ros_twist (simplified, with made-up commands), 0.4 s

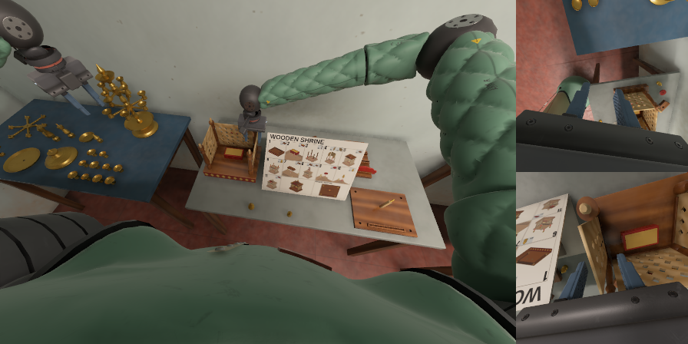R 649 123 999, 0 1 -100, 0 100 1, 50. L 499 606 1232, 0 0 -100, 93 -38 1, 40. Base. Head 9 59. Camera 129 18 1593, 51 8 -86, 16 -99 0

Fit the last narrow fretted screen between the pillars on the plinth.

right_twist: {linear: {x: 0.001, y: -0.001, z: -0.031}, angular: {x: -0.01, y: -0.02, z: 0.00}}
right_gripper: {position: 0.048}
left_twist: {linear: {x: 0.000, y: 0.000, z: 0.000}, angular: {x: 0.00, y: 0.00, z: 0.00}}
left_gripper: {position: 0.040}
cmd_vel: {linear: {x: 0.000, y: 0.000}, angular: {z: 0.000}}
head: {pan: 0.00, tilt: 0.00}
